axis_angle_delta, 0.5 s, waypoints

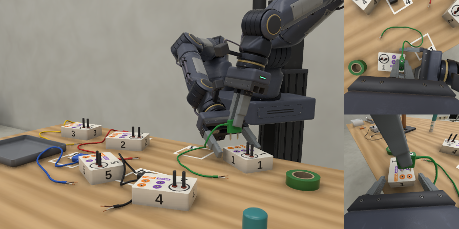R 368 517 24, 0 88 -47, 100 0 0, 92. L 379 521 94, 26 0 -96, 0 -100 0, 12. Camera 785 1186 263, -35 -92 -20, -94 35 0

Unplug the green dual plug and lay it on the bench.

right position: 0.0 -1.7 2.7; rotation: 0.71 0.70 0.00 0.1
left position: 0.0 0.0 0.4; gripper: 0.0
